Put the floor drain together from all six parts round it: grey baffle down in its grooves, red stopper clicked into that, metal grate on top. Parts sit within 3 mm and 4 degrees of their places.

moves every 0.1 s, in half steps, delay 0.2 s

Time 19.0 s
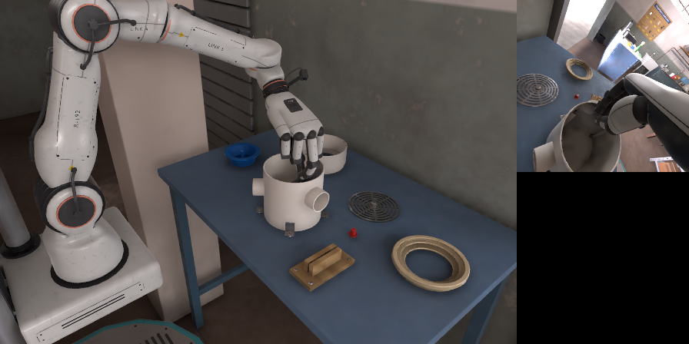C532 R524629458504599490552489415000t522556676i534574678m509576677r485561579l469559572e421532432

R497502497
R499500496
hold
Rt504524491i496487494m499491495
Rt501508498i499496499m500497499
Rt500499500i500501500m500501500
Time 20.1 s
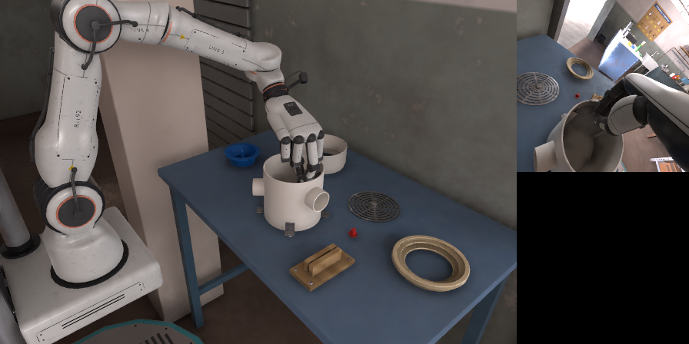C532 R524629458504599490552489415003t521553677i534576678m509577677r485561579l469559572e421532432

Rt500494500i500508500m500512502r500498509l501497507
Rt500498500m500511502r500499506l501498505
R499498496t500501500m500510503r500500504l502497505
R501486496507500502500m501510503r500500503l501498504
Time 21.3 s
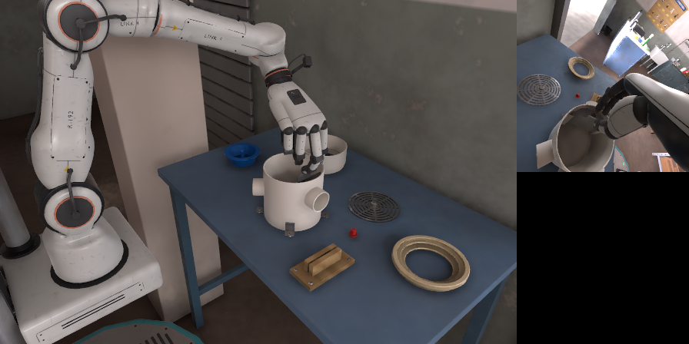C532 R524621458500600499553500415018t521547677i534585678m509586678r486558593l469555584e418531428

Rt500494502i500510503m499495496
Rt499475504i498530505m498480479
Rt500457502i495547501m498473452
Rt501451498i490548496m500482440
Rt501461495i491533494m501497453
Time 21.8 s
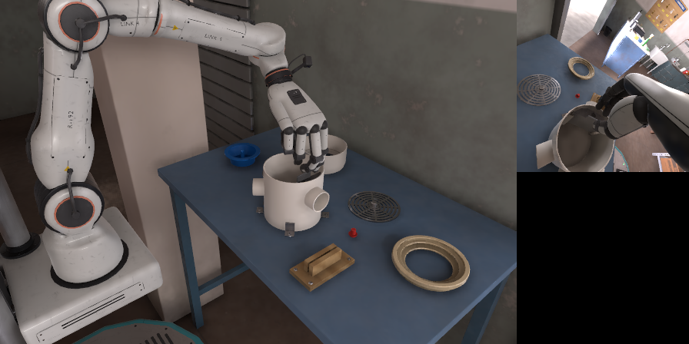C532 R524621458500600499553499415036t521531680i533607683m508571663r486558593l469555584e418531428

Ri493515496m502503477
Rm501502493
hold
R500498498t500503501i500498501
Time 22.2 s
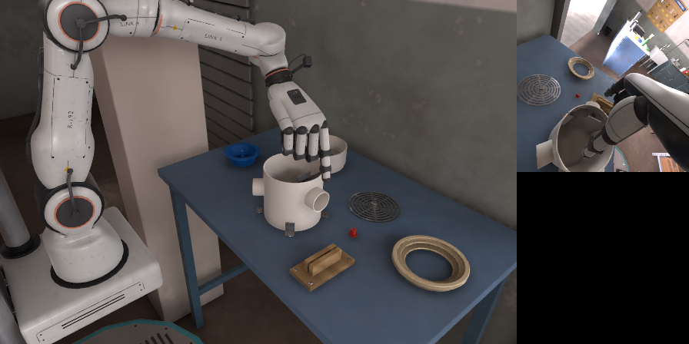C532 R524621458500600499553499415098t522486676i522648676m509561606r486558593l469555584e418531428

R505494495502492500500t500509501i500493501
R510488491502484500500t500514501i500488501
R517486485500474498500t500513500i500490500
R520490482500466498500t500511500i500492499
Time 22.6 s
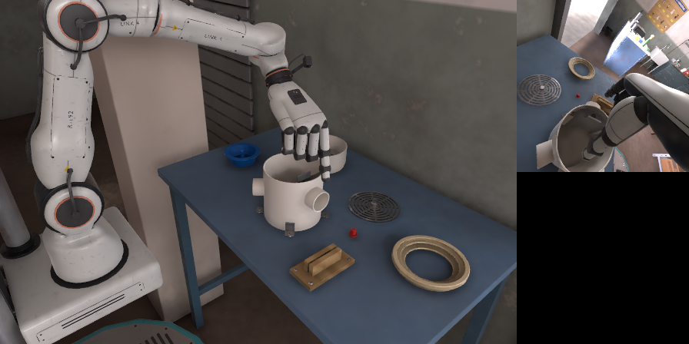C532 R525621457500600500557500418088t522491677i522640679m509562606r486558593l469555584e417530427

R524494481500462498500t500512500i500492499
R524494481501462498500t500514500i500488500
R524496481501462498500t500512500i500488500
R524496481501464496500t500511500i500487500
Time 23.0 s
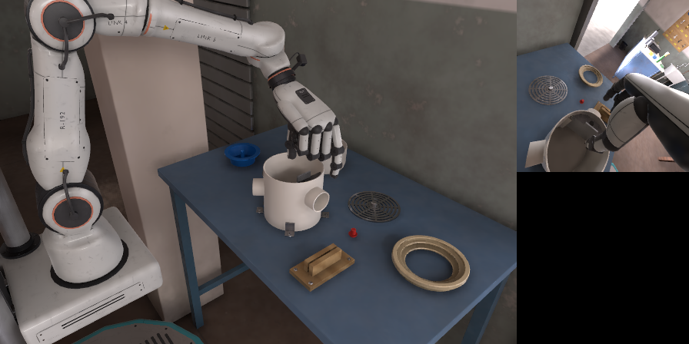C532 R530619454500600499576499435066t522507677i522628678m509562606r486558593l469555584e413529423

R524496481501462496500t500510500i500488500
R524496479501462496500t500509500i500488500
R526498481501462496500t500509500i500488500
R524502481501462498500t500509500i500488500
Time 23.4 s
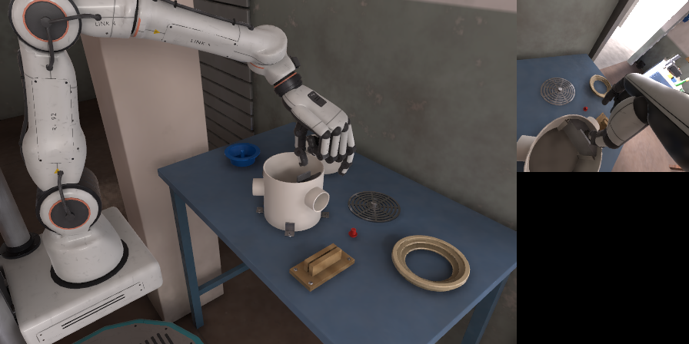C532 R536618450501600500591499459044t522522677i522612678m509562606r486558593l469555584e410528420

R524504481501462498500t500509500i500490500
R524506481501462498500t500509500i500495500
R526510481501462498500t500503500i500497500
R526516481501464496500t499503500i499498500
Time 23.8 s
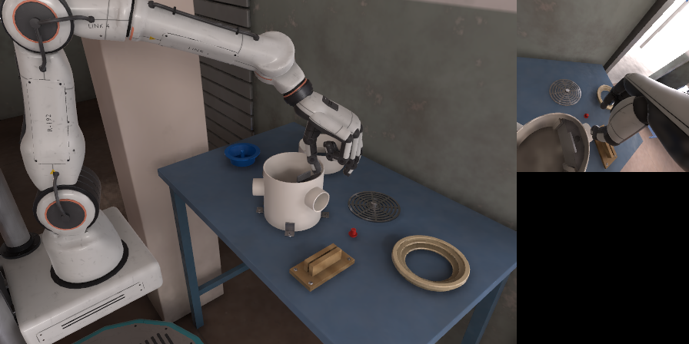C532 R541619447502600500599498486026t522532677i522598678m509562606r486558593l469555584e411528418

R524522481501464496500t500504499i500493499m500500499r500500499
R522528482501466498500t500502500i499499500m500501500r500500501
R523536484503466497500
R521544484503468497500m500500501
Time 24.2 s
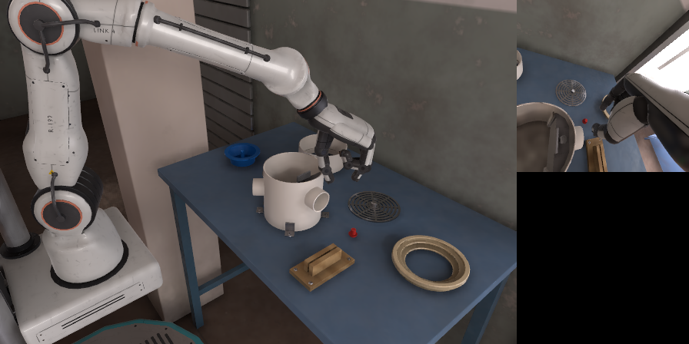C532 R547623443503600500599497514019t521538676i522594678m509562605r486558593l469555584e416529417

R523558484501470498500
R521574486501470498500
R519590487503472497500
R515592488503476497500
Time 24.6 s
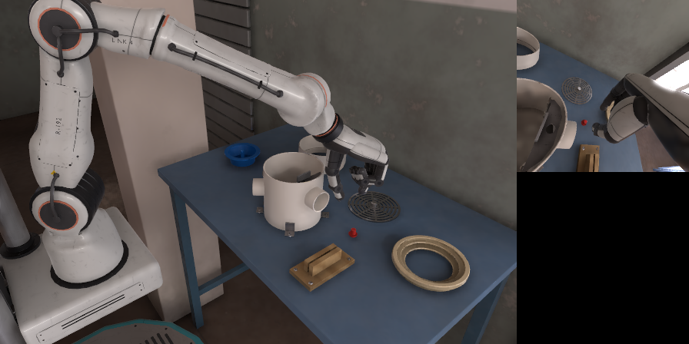C532 R552635440504600501593496537020t521537677i521596678m509562606r486557594l469555584e427532416

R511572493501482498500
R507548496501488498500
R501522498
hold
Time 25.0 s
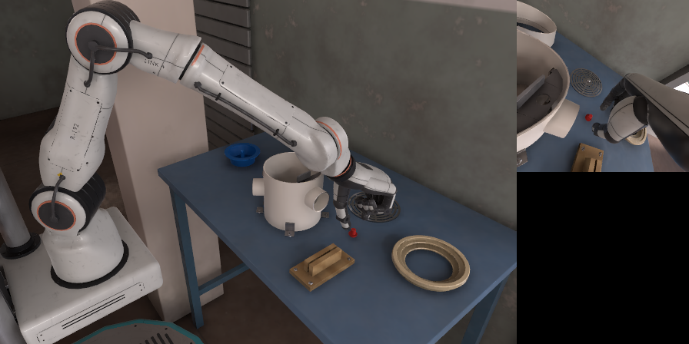C532 R556652438504600503585495552020t521537677i521596678m509562606r486557594l469555584e439537414

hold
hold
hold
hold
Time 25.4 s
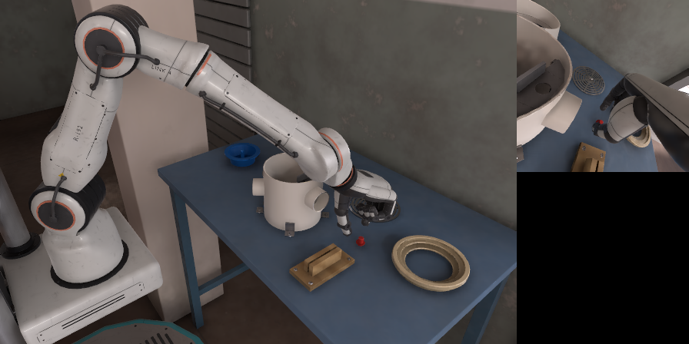C532 R556654437505600503585494553020t521537677i521596678m509562606r486557594l469555584e439538414

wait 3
R498498500
hold
hold
R498478500
R500456500
R503440495
R505436488
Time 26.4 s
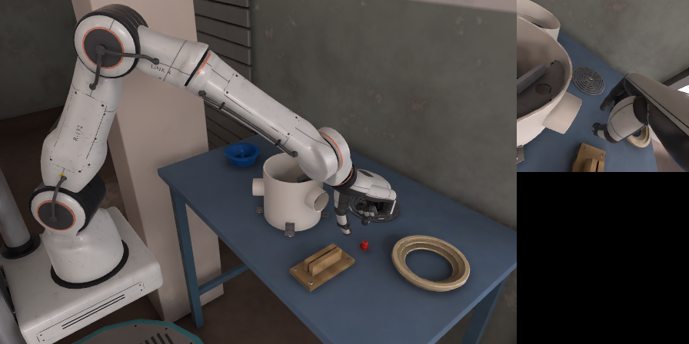C532 R556651437505600503585494553020t521537677i521596678m509562606r486557594l469555584e437537414

R518438475
R527448462
R527464462
R520478472
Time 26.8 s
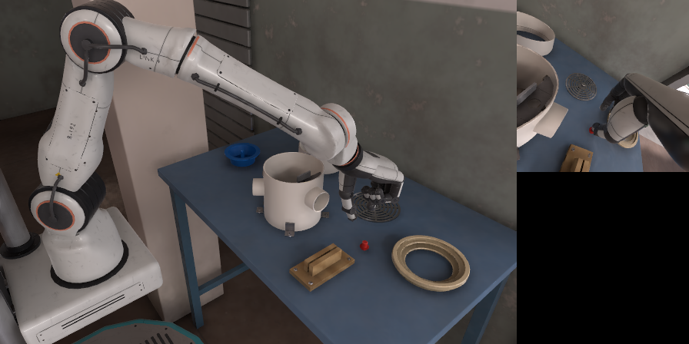C532 R559638434505600503585494553020t521537677i521596678m509562606r486557594l469555584e435536413

R509490487
R503494495
hold
hold
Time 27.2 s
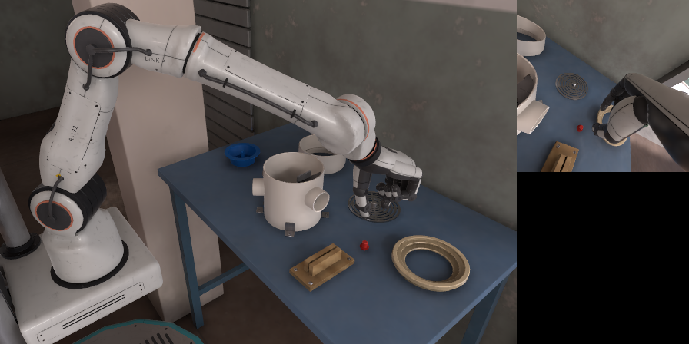C532 R563634429505600504584494553020t521537677i521596678m509562606r486557594l469555584e437537412

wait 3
R495520497500494500500
R494546493500488500500
R493572489500482502500
R493578487500480500500
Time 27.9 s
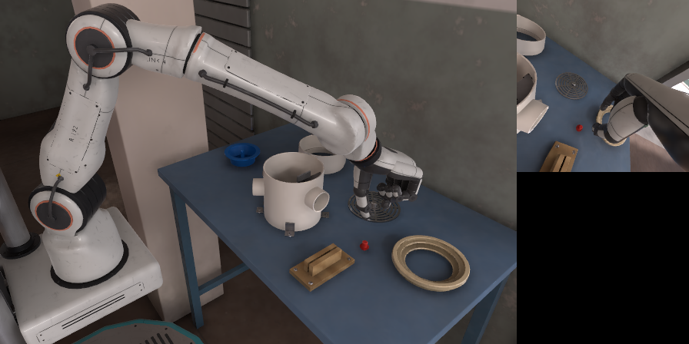C532 R563637428505600503583494556020t521537677i521596678m509562606r486557594l469555584e439538411

R494564491500482500500
R494544493500488500500
R495520497500494500500
R496504499
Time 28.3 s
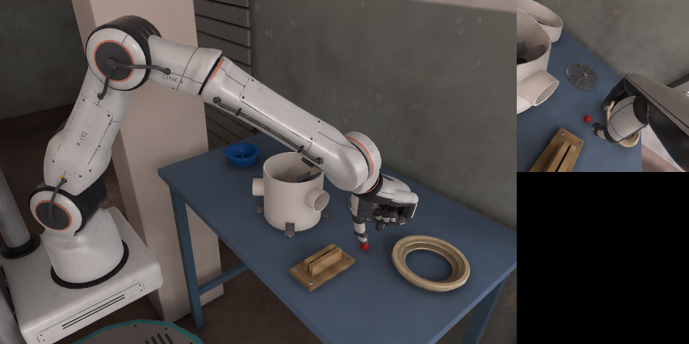C532 R562652426504600503575495566020t521537677i521596678m509562606r486557594l469555584e447543408

hold
hold
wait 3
R493510512
R489524521
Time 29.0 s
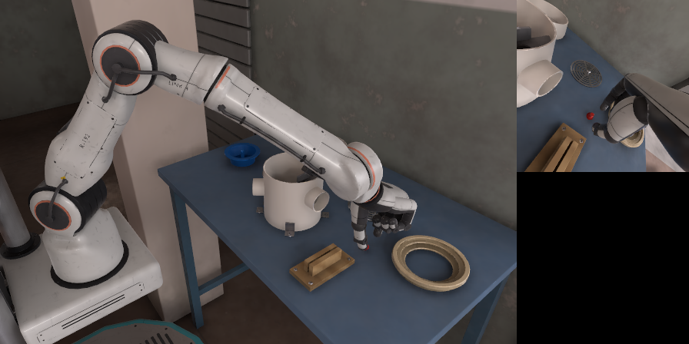C532 R561654426503600503574495567020t521537677i521596678m509562606r486557594l469555584e447543408

R490530519
R496526507
R496516501
hold
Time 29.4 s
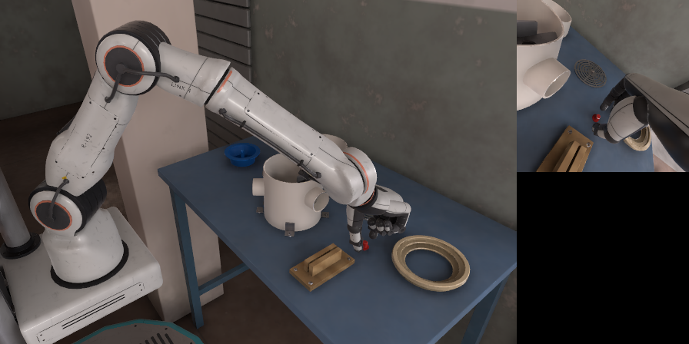C532 R560660429503600503574495567020t521537677i521596678m509562606r486557594l469555584e449544409

hold
hold
Rt500504500i500496500
Rt500506500i500494500
Ri500494500
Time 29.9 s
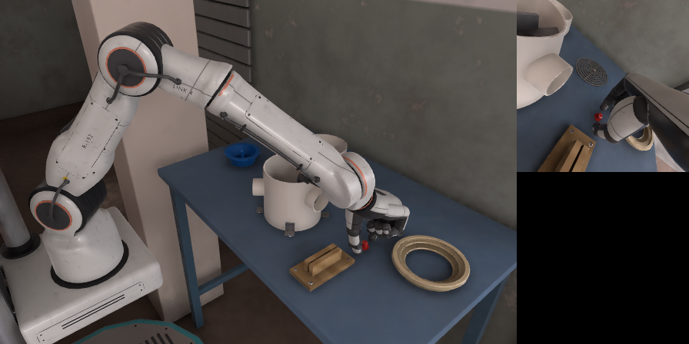C532 R560660429503600503574495567020t521537677i521596678m509562606r486557594l469555584e449544409

Rt500505500i501494500
Rt500504500i501494500
Rt500504500i501494500
Rt500505500i500494500
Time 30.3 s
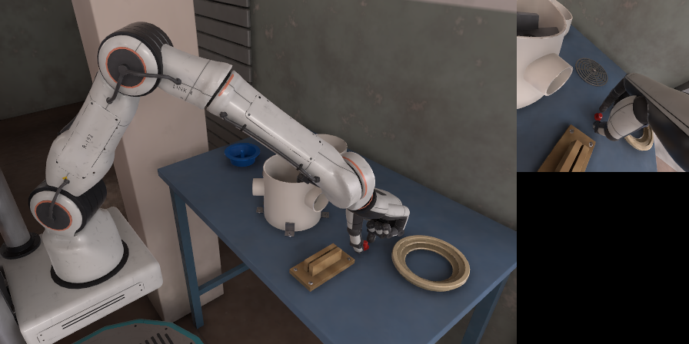C532 R560660429503600503574495567010t521544677i522588678m509562606r486557594l469555584e449544409

Rt500505500i500494500
Rt500505500i501494500
Rt500505500i501493500
Rt500508498i501491497m500500498r500500498l501500499
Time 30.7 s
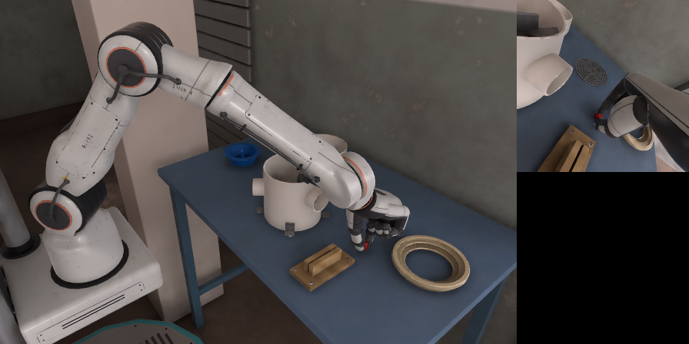C532 R560660429503600503574495567001t522549677i522581679m509562606r486557594l469555584e449544409

Rt501516494i502484493m500499495r500500496l501501497
Rt502523491i504478490r500500496l501501496
Rm500500495r500500496l501501496
Rt503523492i504478491m500500495r500500496l501501496
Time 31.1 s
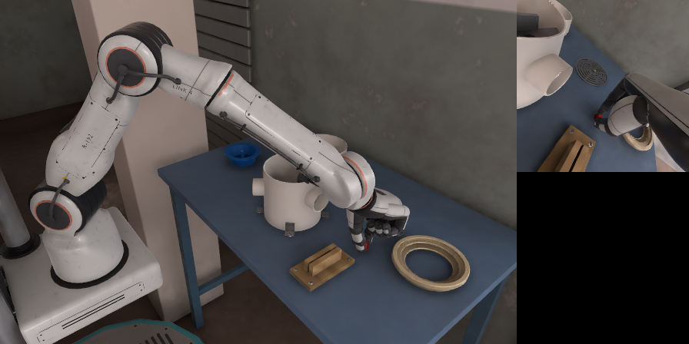C532 R560660429503600503574495567000t521551677i523579678m509561602r486558591l470556582e449544409

Rr500500496
Rt504522492m500500496r500501496l500501497
R498494500m500500496r500501496l500501497
R496478501
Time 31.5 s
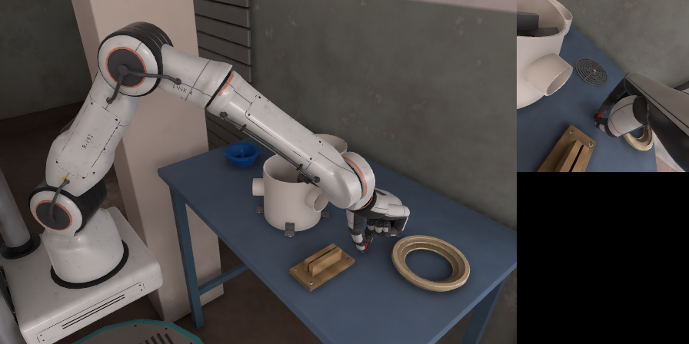C532 R560660429503600503574495567000t520551676i523579678m509561597r486557587l470557578e449544409

R493458504m500500496r499501496l500501497
R483436513
R473420522m500501497r499501497l500501498
R464410528
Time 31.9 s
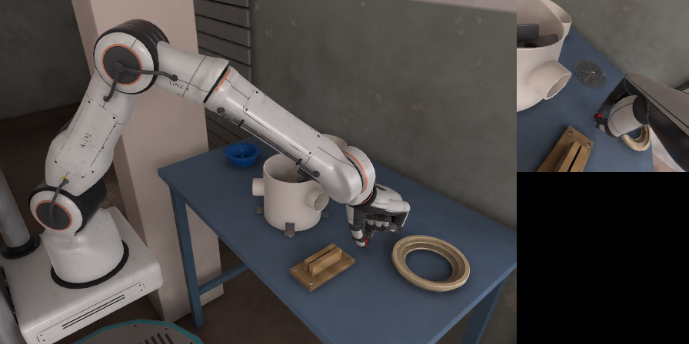C532 R559655430504600504574495567000t521551676i523579678m509562593r486559582l470558574e444541410

R457410532500500500500m500502498r500502498
R451410535
R446410541
R440422547
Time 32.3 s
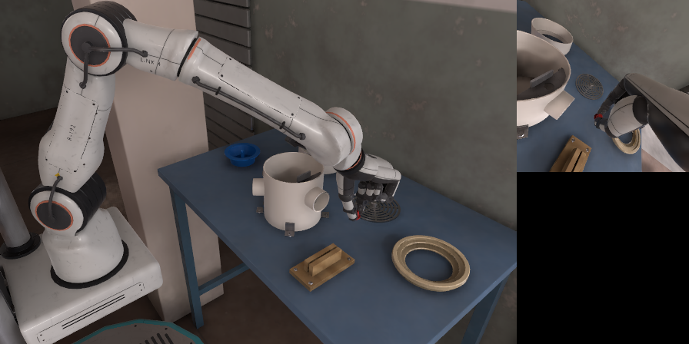C532 R551636436505600504574494567000t521551676i523579678m509564590r486560580l469559572e429533413

R432434555500502502500
R425460561
R426484558
R440500547
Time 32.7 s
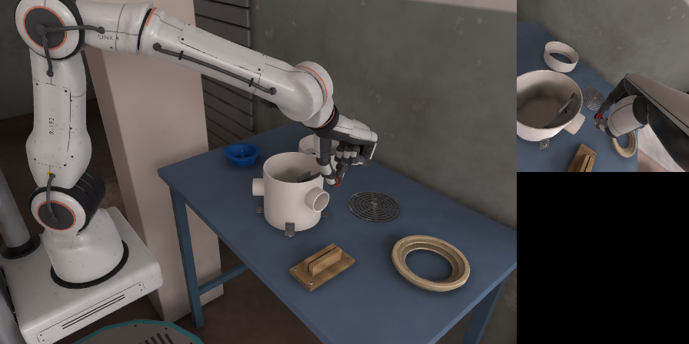C532 R538620446506600504575493566000t521551676i523579678m509564590r486561579l469559572e412528415

R460504531t505522493i504478492m500500499
R481506515
R495502503
hold
